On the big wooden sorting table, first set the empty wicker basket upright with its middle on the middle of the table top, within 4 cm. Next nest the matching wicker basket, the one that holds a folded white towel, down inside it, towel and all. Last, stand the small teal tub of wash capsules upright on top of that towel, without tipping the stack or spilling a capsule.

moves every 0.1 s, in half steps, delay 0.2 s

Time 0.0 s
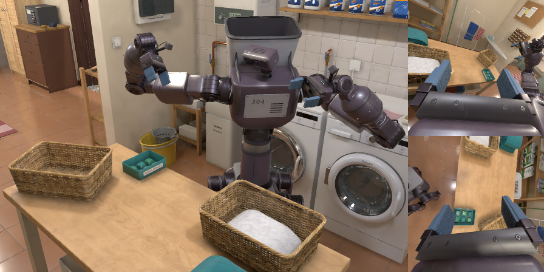C525 R456616608535574443459458419094e418643691 L584615568407507463463466586094e690670598

hold
R500496503 L500494503
R499484504498500499500e495504487 L499482504e494488505
R500470507497500500500e491498479 L500466507497500500500e491476513
R500458507497500500500e488482479 L499454509e490464525
R500452507e490466483 L500450507498500499500e490454528
R500442503e489456480 L502442501e490446525
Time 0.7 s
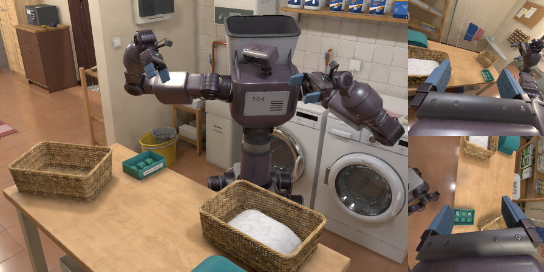C525 R456610609535574442459456420094e416642688 L583609570407506464464467587094e688665600

R498444499500500500500e492454484 L501446498500500500500e493446524
R500450497e494454491 L498452499e493452524
R501456498e496454499 L500458497e494454525
R501456498e497452500 L501456498e496454524
R500456497e497452500 L501458498e497452522
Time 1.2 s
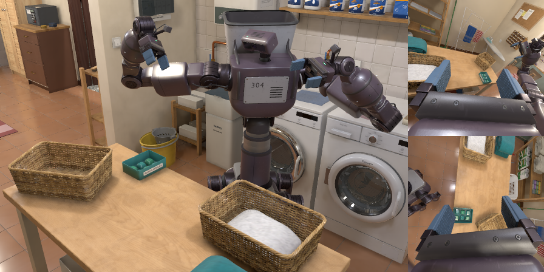C525 R456597609535573442459456420094e415630685 L583595570407506464464467587094e686652606

R500454497e497452498 L500458497e496452519
R500458497e498454499 L500460497e497454518
R500458497e500456497 L501460496e497456515
R501460496502500501500e499458494 L501460496503500500500e496456512
R501458496e499456494 L501460496e496456512
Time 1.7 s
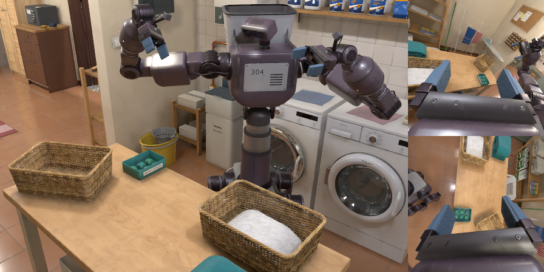C525 R456586609535574442459456420094e414619685 L583585570407506464464467587094e685641611

R501458496e499458494 L500460497e499456512
R501458498e500462493 L501462498e500456510
R500460497501500498500e500466490 L500462497e500458507
R500462497e501468488 L501464496e500458507
R500464497e500470486 L500464497e500458507
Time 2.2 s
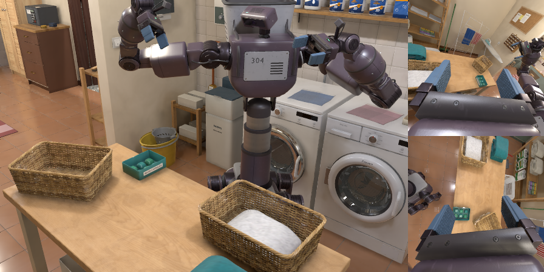C525 R456576608535574443459457420094e414609683 L584575569407507464464466587094e685629613

R500470500e501478484 L500470500e503462507
R500480500e503492482 L500480500e502476504
Re503502482
hold
hold
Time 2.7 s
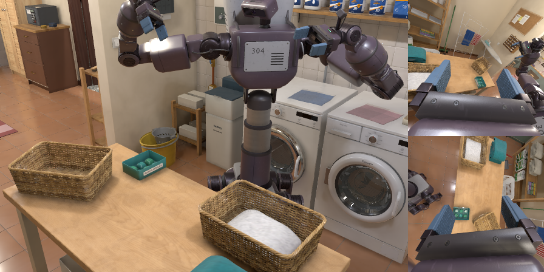C525 R456570608535574443459458419094e414605679 L584569568407507464464466587094e685622615

hold
hold
R489516495500506500500
R476536488500514497495
R461562482499524492500
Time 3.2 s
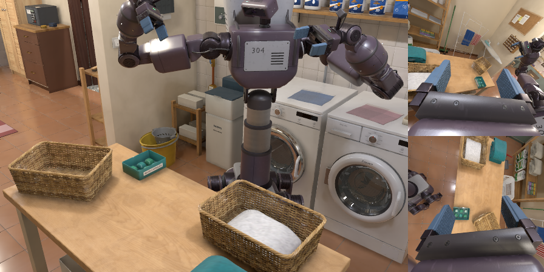C525 R456570607534574443458458420094e414606679 L584569568407507464464466587094e685622615

R452576478496530488491
R444590475496534488500
R441594473496536488496
R438596474498536489500
R438594474496536488496
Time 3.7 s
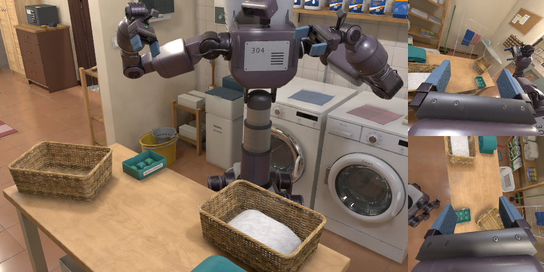C525 R444590602525570434436461434081e418624686 L584569568407507464464466587094e685622615

R440596475496538488500
R440596475496538488497
R440596475498538489500
R438594474498536489496
R438596474498536486500
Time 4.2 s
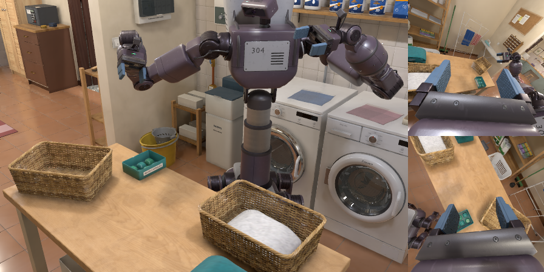C525 R428614595510567426415468459074e426641694 L584569568407507464464466587094e685622615

R438596474498536486496
R438596474496538488500
R438594474496538488496
R437596475496538488500
R438596476496536488497
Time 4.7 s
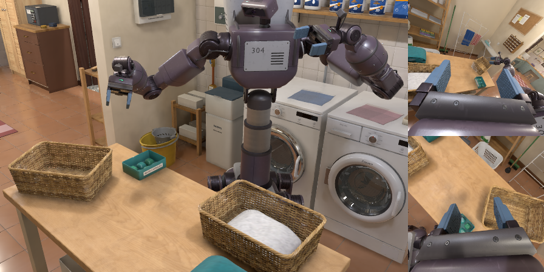C525 R413638589494565424403477489062e434654696 L584569568407507464464466587094e685622615

R441592476498534489500
R447582478498532489500e532540471
R458562483499526492500 L500500500502500501500
R472542488499518494500
R485518494
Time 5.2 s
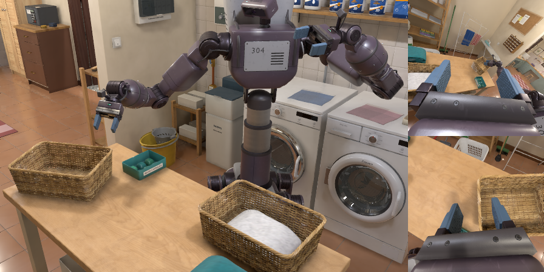C525 R399660584479565427402487516059e442663691 L583569568407507464464466587094e685622615

R494506498500504500500
hold
hold
R499514494
R497532490
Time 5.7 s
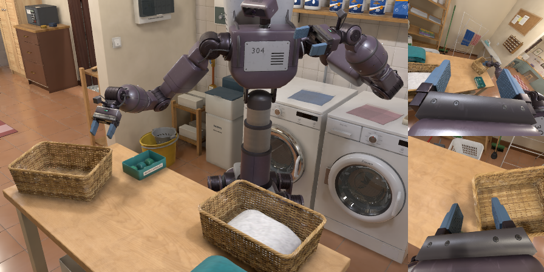C525 R397663583476565428403487520059e443664689 L584568568407507464464465587094e685622615

R495556482501500498500
R493570478501500498497
R493580475
R493582475502500501500
R493576475e518518474
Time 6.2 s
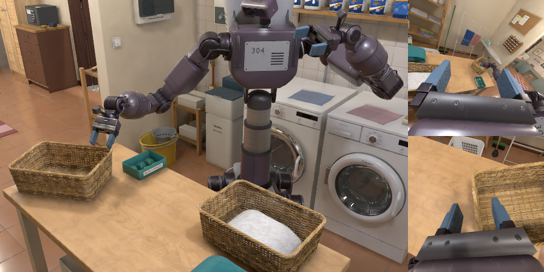C525 R396676579477566428403488520059e446667687 L583569568407507464464465587094e685622615

R494564477501500498488e517514473
R495548482
R495532489
R498518496
hold
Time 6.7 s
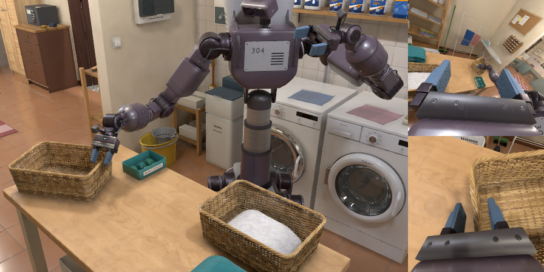C525 R394691574477566429403488520046e449670681 L584568568407507464464465587094e685622615

R500510497500500500460
R500508497499500502460
R500508497499500502468
hold
hold
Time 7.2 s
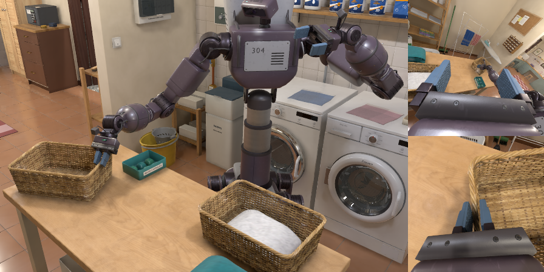C525 R395691574477567430403487520008e449670681 L584568569407507464464466587094e685622615

R498506499497500500500
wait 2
R498488499
R498466499
R500432500
R507412500499496504500
R529406496500490507500e480482503
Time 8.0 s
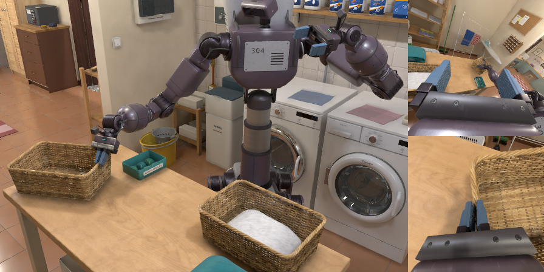C525 R394688574478567429403490521008e447668681 L583569568407507464464465587094e685622615

R557420489500480507500e486488502
R587448480499470504500e495496504
R609476477499462504500e502502504
R620494475499460504500
R620498475501460506500
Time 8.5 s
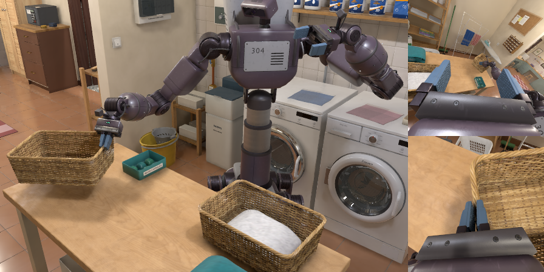C525 R407670571489567426401490505008e445666681 L583569568407507464464465587094e685622615

R620498475499460504500
R622498476499460504500e509508484
R622500476498460506500e512510479
R622502476498460506500e513510475
R619508476498460506500e512508472
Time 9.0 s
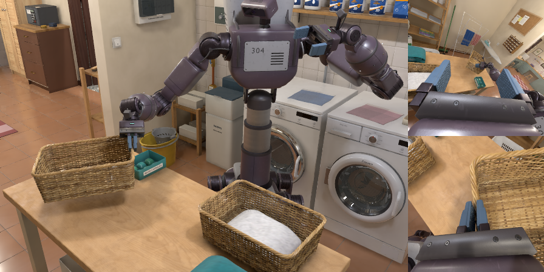C525 R437670565515567427405490471008e447668678 L583569568407507464464465587094e685622615

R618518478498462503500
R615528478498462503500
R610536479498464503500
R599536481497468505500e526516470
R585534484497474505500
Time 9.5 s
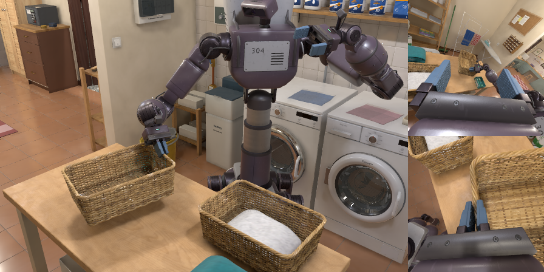C525 R467675559540567437421490440008e450670670 L583569568407507464464465587094e685622615

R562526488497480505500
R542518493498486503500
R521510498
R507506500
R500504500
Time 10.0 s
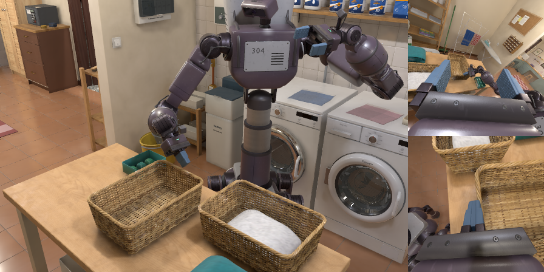C525 R484682556550567445434488426000e454672665 L584568568407507464464465587094e685622615

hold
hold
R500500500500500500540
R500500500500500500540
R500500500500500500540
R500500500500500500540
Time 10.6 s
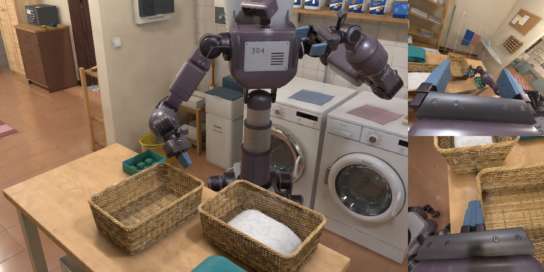C525 R485683556550567445434488426000e455672665 L583569568407507464464465587094e685622615

R500500500500500500528
hold
hold
R493508500503502502500
R484516501507504507500
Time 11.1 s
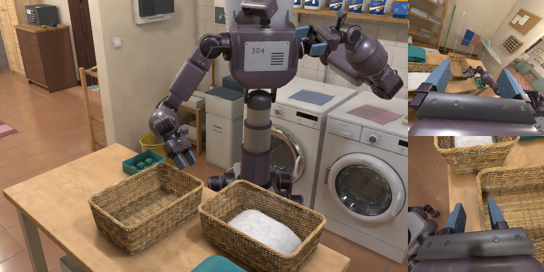C525 R485683556550567445434488426045e455672665 L584568568407507464464465587094e685622615

R480530501509504511500
R482542497509504511496
R490546493507504507500
R499538492
R503522495
